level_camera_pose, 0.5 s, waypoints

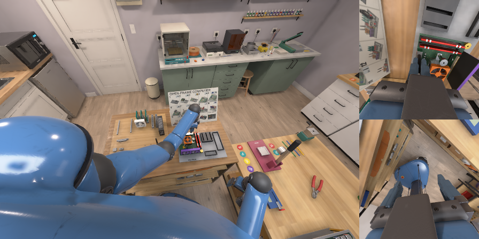R 318 748 97, 0 100 0, 82 0 -58, 94. L 92 770 505, 0 100 0, 11 0 -99, 9. Base. Head 20 52. Camera 1734, 0 79 61, 100 0 0
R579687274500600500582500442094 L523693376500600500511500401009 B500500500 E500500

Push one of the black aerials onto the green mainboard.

L523694376500600500512500401000 E499500
